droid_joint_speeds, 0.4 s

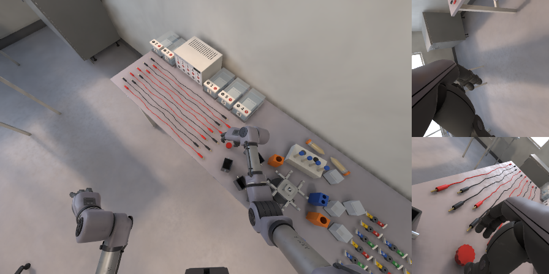R joints 15 -4 75 28 -72 -64, 506 -144 68, 0 0 -100, 50 87 -1, 49, tips 15 14 124, 23 79 125, 5 79 125, -11 40 66, -27 38 59. L joints -40 15 137 -35 -85 0, 189 449 262, -34 69 -63, -94 -21 27, 96, tips 15 12 123, 26 -105 124, 5 -106 125, -16 -106 122, -40 -102 103. Torso joints 649. Base. Camera 216 -2 916, 36 -1 -93, -3 -100 0

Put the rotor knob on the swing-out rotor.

[0.07, 0.03, -0.36, 0.08, 0.25, -0.16, 0.49, 0.000, 0.000, 0.000, 0.000, 0.000, 0.000, 0.000, 0.000, 0.000, 0.000, 0.000, 0.000, 0.000, 0.000, 0.000, 0.00, 0.00, 0.00, 0.00, 0.00, 0.00, 0.00, 0.000, 0.000, 0.000, 0.000, 0.000, 0.000, 0.000, 0.000, 0.000, 0.000, 0.000, 0.000, 0.000, 0.000, 0.000, 0.000, 0.000, 0.000, 0.000]
